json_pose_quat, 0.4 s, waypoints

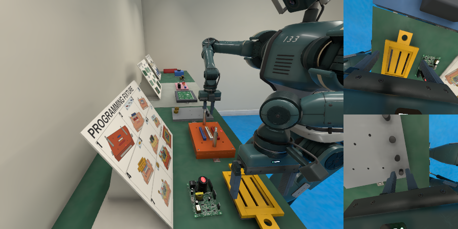R 315 -184 40, 0 0 -100, -100 0 0, 26. L 329 369 72, 0 0 -100, 100 2 0, 110. Base. Camera 540 643 400, -2 -91 -41, -100 4 -2
{"right": {"position": [0.315, -0.184, 0.040], "rotation": [0.000, -0.707, 0.707, -0.001], "gripper": 0.026}, "left": {"position": [0.329, 0.369, 0.072], "rotation": [0.001, -0.699, -0.715, -0.002], "gripper": 0.110}, "base": [0.000, 0.000, 0.000]}

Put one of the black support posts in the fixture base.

{"right": {"position": [0.315, -0.184, 0.029], "rotation": [0.001, -0.707, 0.707, -0.001]}}
